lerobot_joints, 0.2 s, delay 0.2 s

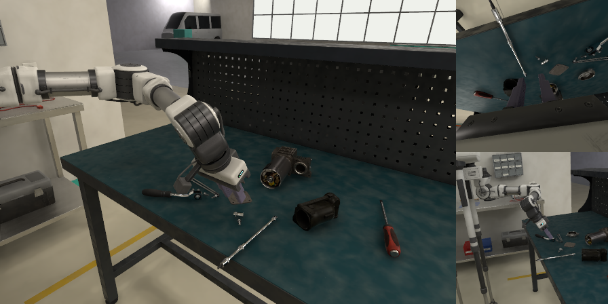R joints 16 88 93 97 120 98 69, 582 -477 126, 50 0 -87, 1 100 0, 28. Torso joints 675. Camera 124 -827 478, 72 58 -40, 63 -78 1
{"j1.pos": 15.7, "j2.pos": 87.8, "j3.pos": 93.2, "j4.pos": 96.8, "j5.pos": 120.3, "j6.pos": 98.3, "j7.pos": 69.4, "grip.pos": 25, "t1.pos": 674.7}

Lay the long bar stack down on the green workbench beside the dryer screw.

{"done": true}
